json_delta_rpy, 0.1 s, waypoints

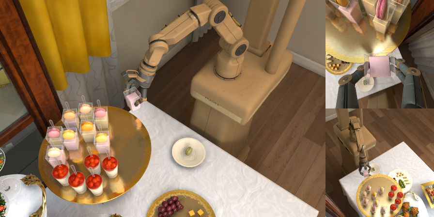R 475 -154 373, 45 -16 -88, -32 -95 0, 36, tips 0 -26 122, 10 26 123, -10 25 123. Camera 965 372 1242, -48 -38 -79, -63 78 0

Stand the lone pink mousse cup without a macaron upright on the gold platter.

{"arm": {"position": {"x": 64.7, "y": 32.5, "z": -4.7}, "rotation": {"roll": 0.2, "pitch": -0.9, "yaw": 5.3}, "grip": 0.21, "thumb": {"thumb_x": 0.0, "thumb_y": 14.3, "thumb_z": -3.9}, "index": {"index_x": 0.0, "index_y": -11.8, "index_z": -2.4}, "middle": {"middle_x": 0.0, "middle_y": -10.3, "middle_z": -2.9}}}
